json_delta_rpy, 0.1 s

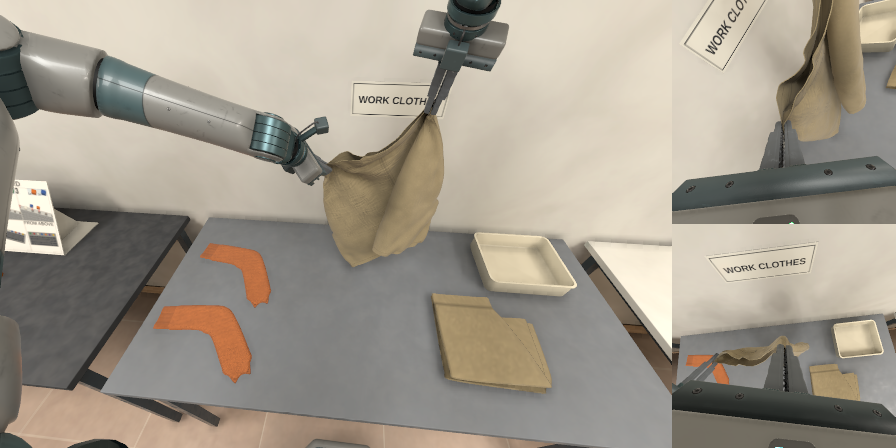R 728 -138 1441, 44 0 -90, -22 -97 -11, 3. L 743 97 1262, 69 -29 -67, -68 -59 -44, 4. Base. Head 6 45. Camera 139 8 1659, 70 7 -71, 10 -100 0

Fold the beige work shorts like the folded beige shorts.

{"right": {"position": {"x": -0.1, "y": -1.7, "z": -4.6}, "rotation": {"roll": -1.6, "pitch": -1.0, "yaw": 3.3}, "grip": 0.04}, "left": {"position": {"x": -0.4, "y": 4.9, "z": 6.6}, "rotation": {"roll": 1.5, "pitch": 0.0, "yaw": -0.4}, "grip": 0.05}}
